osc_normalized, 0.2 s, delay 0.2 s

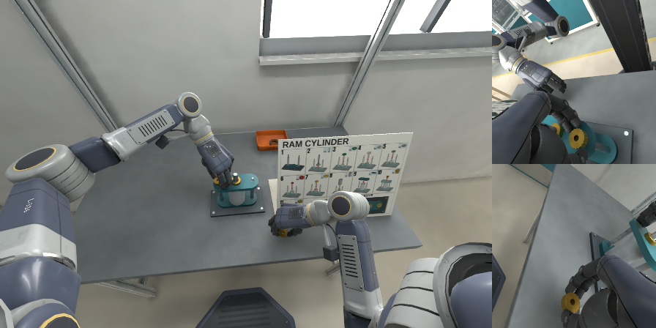R 315 -144 52, 0 0 -100, 33 94 0, 20, tips 14 29 124, 23 64 125, 6 64 125, -10 43 56, -22 42 51. L 465 52 152, 0 0 -100, 75 66 1, 29, tips 14 -25 123, 23 -69 125, 6 -70 125, -10 -42 56, -22 -42 51. Base. Head -5 50. Camera 111 -8 648, 64 -5 -77, -9 -100 0

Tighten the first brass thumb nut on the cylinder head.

[-0.003, 0.008, 0.003, 0.000, 0.000, 0.000, 0.89, 0.000, 0.000, 0.000, 0.000, 0.000, 0.000, 0.000, 0.000, 0.000, 0.000, 0.000, 0.000, 0.000, 0.000, 0.000, -0.005, 0.003, 0.007, -0.007, -0.009, 0.630, 0.31, 0.000, 0.000, 0.000, 0.000, 0.000, 0.000, 0.000, -0.007, 0.006, 0.000, -0.007, 0.016, 0.001, 0.007, 0.002, 0.000, 0.000, 0.000, 0.000, 0.000]
